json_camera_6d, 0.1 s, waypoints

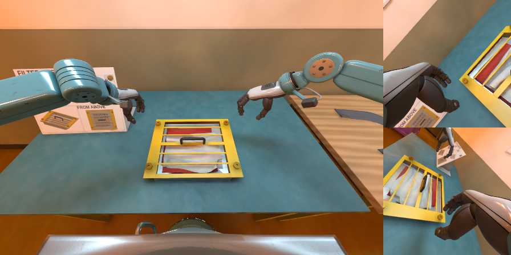R 224 -52 488, 0 64 77, -88 -37 31, 46, tips 15 16 125, 24 77 125, 6 78 125. L -208 -48 486, 0 64 77, -14 76 -64, 46, tips 15 -16 124, 24 -77 126, 6 -77 126. Base. Head 0 50. Camera 521, 0 -64 -77
{"right": {"position": [0.224, -0.052, 0.488], "rotation": [-0.483, 0.671, -0.562, -0.876, -0.372, 0.308], "gripper": 0.046, "thumb": [0.015, 0.016, 0.125], "index": [0.024, 0.077, 0.125], "middle": [0.006, 0.078, 0.125]}, "left": {"position": [-0.208, -0.048, 0.486], "rotation": [0.989, 0.109, -0.095, -0.145, 0.758, -0.637], "gripper": 0.046, "thumb": [0.015, -0.016, 0.124], "index": [0.024, -0.077, 0.126], "middle": [0.006, -0.077, 0.126]}, "base": [0.000, 0.000, 0.000], "head": [0.000, 0.871]}

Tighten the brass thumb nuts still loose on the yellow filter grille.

{"right": {"position": [0.234, -0.050, 0.470], "rotation": [-0.562, 0.632, -0.533, -0.827, -0.430, 0.362], "gripper": 0.047, "thumb": [0.015, 0.016, 0.124], "index": [0.024, 0.077, 0.125], "middle": [0.006, 0.078, 0.125]}, "left": {"position": [-0.216, -0.047, 0.468], "rotation": [0.987, 0.119, -0.103, -0.158, 0.753, -0.639], "gripper": 0.047, "thumb": [0.015, -0.016, 0.124], "index": [0.023, -0.078, 0.126], "middle": [0.006, -0.077, 0.126]}, "base": [0.000, 0.000, -0.001], "head": [-0.002, 0.872]}
